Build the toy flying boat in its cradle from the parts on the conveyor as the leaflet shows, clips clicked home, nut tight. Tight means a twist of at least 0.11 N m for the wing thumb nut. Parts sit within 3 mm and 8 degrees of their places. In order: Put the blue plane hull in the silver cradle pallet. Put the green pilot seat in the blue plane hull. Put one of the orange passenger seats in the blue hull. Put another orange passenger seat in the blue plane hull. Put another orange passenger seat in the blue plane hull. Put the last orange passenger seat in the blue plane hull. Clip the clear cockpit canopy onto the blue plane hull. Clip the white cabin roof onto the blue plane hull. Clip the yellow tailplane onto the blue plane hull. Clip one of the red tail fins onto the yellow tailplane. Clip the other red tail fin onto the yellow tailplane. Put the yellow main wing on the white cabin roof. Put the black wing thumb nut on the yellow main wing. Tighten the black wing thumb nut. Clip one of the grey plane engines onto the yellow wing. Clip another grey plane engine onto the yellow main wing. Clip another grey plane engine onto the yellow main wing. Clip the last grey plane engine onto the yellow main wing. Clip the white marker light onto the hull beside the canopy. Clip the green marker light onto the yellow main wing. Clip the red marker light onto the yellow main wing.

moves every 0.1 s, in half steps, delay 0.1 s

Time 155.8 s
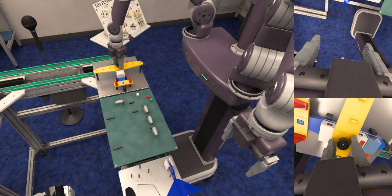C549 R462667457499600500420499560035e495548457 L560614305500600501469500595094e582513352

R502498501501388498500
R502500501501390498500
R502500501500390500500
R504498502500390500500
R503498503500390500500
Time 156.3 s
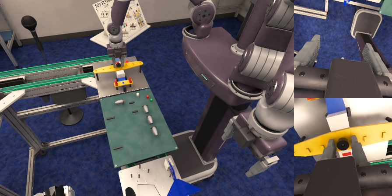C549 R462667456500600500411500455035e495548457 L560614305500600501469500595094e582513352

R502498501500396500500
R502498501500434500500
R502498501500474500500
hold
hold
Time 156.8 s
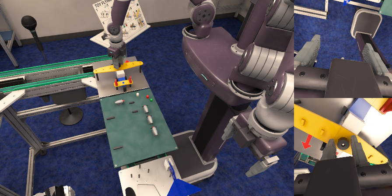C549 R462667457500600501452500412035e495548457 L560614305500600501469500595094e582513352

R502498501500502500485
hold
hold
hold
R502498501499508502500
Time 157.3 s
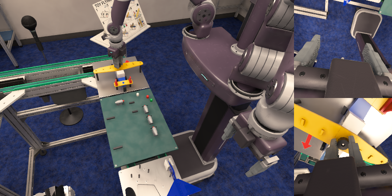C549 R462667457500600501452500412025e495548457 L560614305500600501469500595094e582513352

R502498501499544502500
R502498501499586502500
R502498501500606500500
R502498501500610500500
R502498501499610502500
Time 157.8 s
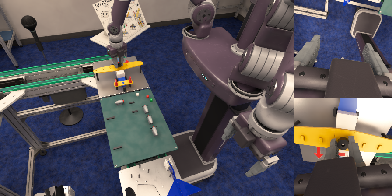C549 R462667457500600500415500447025e495548457 L560614305500600501469500595094e582513352

R502498501499610502500
R502498501499610502500
R500498500499612502500
R500500500499612502500
R500500500499610502500
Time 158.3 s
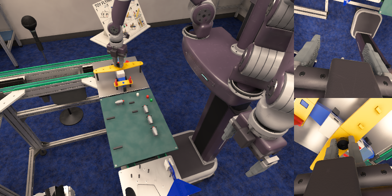C549 R462667457499600500410499543025e495548457 L560614305500600501469500595094e582513352

R502498501499610502500
R502498501499612502500
R500500500500612500500
R500500500500610500500
R502500501499610502500
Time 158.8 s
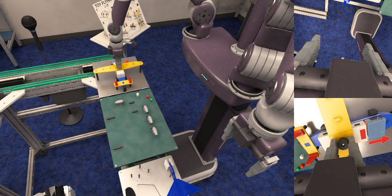C549 R462667457499600500489500599025e495548457 L560614305500600501469499595094e582513352

R501500503501610503500
R501500503499610502500
R501500503499610502500
R501500503499612502500
R501500503499612502500
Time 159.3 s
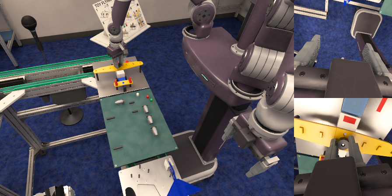C549 R462667456499600501584500555025e496548457 L560614305500600501469499595094e582513352

R501500503499610502500
R501500503499610502500
R501500503499610502500
R501500503501610503500
R501500503501612503500
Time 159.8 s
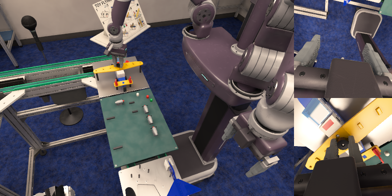C549 R462667456500600501595501468025e496548457 L560614305500600501469499595094e582513352

R501500503501604503500
R501500503499566502500
hold
R501500503502504501500
hold
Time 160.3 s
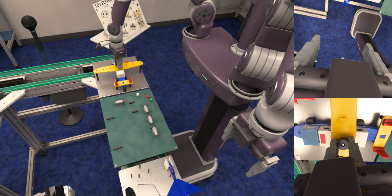C549 R462667457499600500552501414025e496548457 L560614305500600501469499595094e582513352

hold
R501500503501500503514
R501500503501500503510
hold
hold
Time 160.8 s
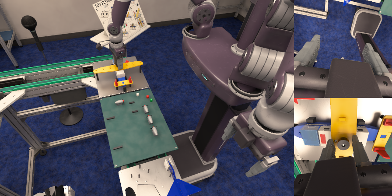C549 R462667457499600501551501414035e496548457 L560614305500600501469500595094e582513352

R503498499500492500500
R504498500500454500500
R504498502500414500500
R502498501501394498500
R502498501501390498500
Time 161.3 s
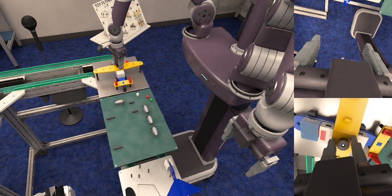C549 R462667457499600501582502442035e496548457 L560614305500600501469500595094e582513352

R502498501500390500500
R502498501500390500500
R502498501500388500500
R502498501501388498500
R502498501501390498500
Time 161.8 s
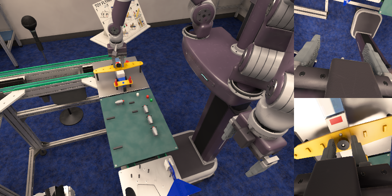C549 R462667457499600501596501529035e496548457 L560614305500600501469500595094e582513352

R502498501501390498500
R502498501500390500500
R502498501500390500500
R504498502500390500500
R504498502501388498500
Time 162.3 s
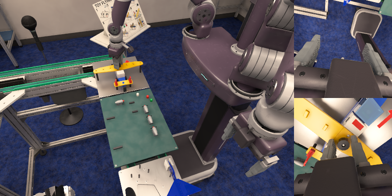C549 R462667456499600500527500596035e496548457 L560614305500600501469500595094e582513352

R502498501501388498500
R502500501500390500500e492498499 Le500502500
R502500501500390500500
R502498501500390500500
R502498501502388501500
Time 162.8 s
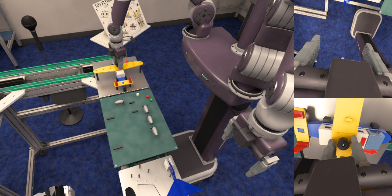C549 R462667457499600500433499574035e495548457 L560614305500600501469499595094e582513352

R504498502502390501500
R504498502501390498500
R502498501501390498500
R501500503500388500500
R502498501500388500500
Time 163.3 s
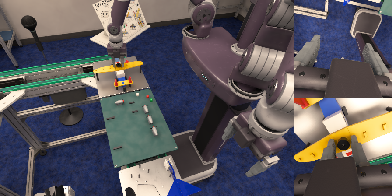C549 R462667457500600501404500474035e495548457 L560614305500600501469499595094e582513353

R502498501500390500500
R502498501500398500500
R502498501500434500500
R502498501500474500500
hold
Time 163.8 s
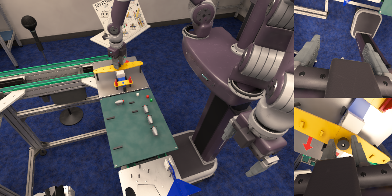C549 R462667457500600501450500413035e495548457 L560614305500600501469500595094e582513353

hold
R502498501500502500485
hold
hold
hold
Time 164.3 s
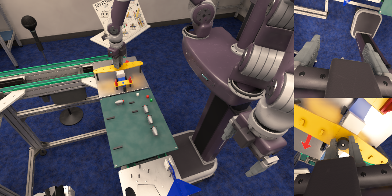C549 R462667457500600501452500412025e495548457 L560614305500600501469500595094e582513353

R502498501499506502500
R502498501499544502500
R502498501500586500500
R502498501500606500500
R502498501499610502500
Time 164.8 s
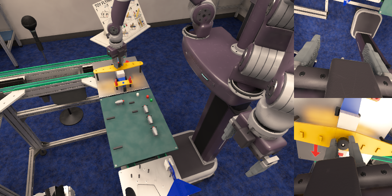C549 R462667457500600501421500439025e495548457 L560614305500600501469500595094e582513353

R502498501499610502500
R502498501499610502500
R502498501499612502500
R502498501499612502500
R500498500499610502500
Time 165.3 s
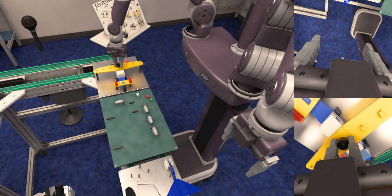C549 R462667457500600500406499534025e495548457 L560614305500600501469500595094e582513353

R500498500499610502500
R500498500501612503500
R500498500501612503500
R502498501499610502500
R502498501499610502500
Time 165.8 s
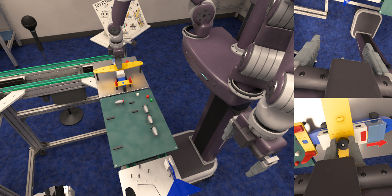C549 R462667457499600501479499598025e495548457 L560614305500600501469500595094e582513353

R499498502499610502500
R501498503499610502500
R501498503499612502500
R501498503499612502500
R501498503499610502500
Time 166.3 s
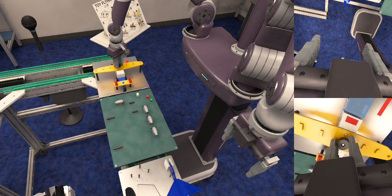C549 R462667456499600501571500570025e495548457 L560614305500600501469499595094e582513353

R501498503499610502500
R501498503499612502500
R501498503499612502500
R501498503501612503500
R502498501501612503500
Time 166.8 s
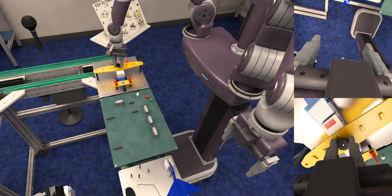C549 R462667457499600501597501478025e495548457 L560614305500600501469499595094e582513353

R500498500499612502500
R500498500499604502500
R500498500499568502500
hold
hold
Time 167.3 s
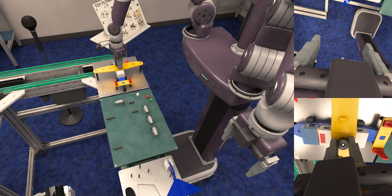C549 R462667456499600501553501415025e496548457 L560614305500600501469499595094e582513353

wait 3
R504498502
hold
hold
R504498502500502500514
R504498502500502500510
hold
hold
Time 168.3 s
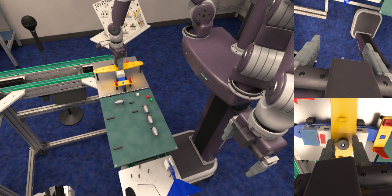C549 R462667457499600500552501414035e496548457 L560614305500600501469500595094e582513353

R502484501
R502460501
R510454487500490500500
R525466463500476500500
R538484444500466500497
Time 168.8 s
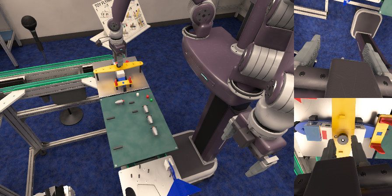C549 R463661456499600500554501416035e499543456 L560614305500600501469500595094e582513353

R540492439498464499507
R539496436499464497500
R538498438499462497500
R540500439498462499500
R540500439498462499500
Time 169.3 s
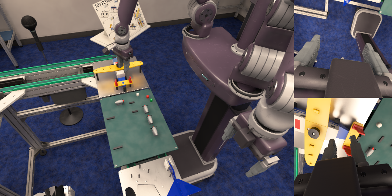C549 R473659438499600501580501440032e505539444 L560614305500600501469500595094e582513353

R540500439498462499500
R540500439498462499500
R540498439498464499500
R540498439498464499500
R540498439498462499500
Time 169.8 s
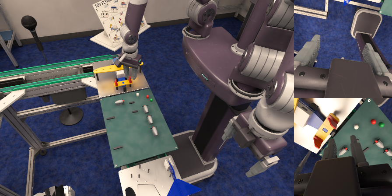C549 R482659424499600500594501466032e509538436 L560614305500600501469500595094e582513353

R540500439501462498500
R540500439501462498500
R540500439498462499500
R538500438498462499500
R538504438498464499500
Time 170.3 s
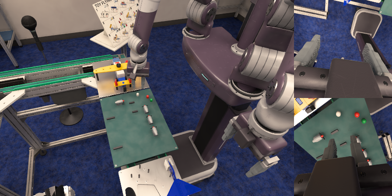C549 R492659407499600501600501500032e515538425 L560614305500600501469500595094e582513353

R538518443498464499500
R537538446499466497500
R527556459499474497500
R513570480
R503568497
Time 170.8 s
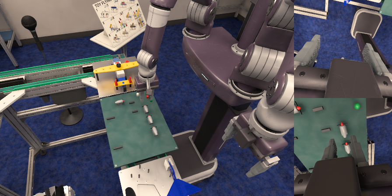C549 R501668392500600501595499531032e518548411 L560615304500600501469499595094e582513353

R501554503
R500532504
R503512503
hold
hold
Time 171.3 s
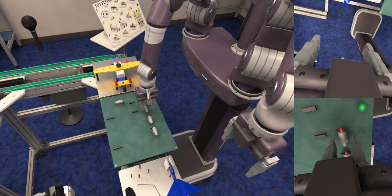C549 R501678392500600501595499531032e516555409 L560614305500600501469499595094e582513353

hold
hold
hold
R498500504
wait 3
R501514503
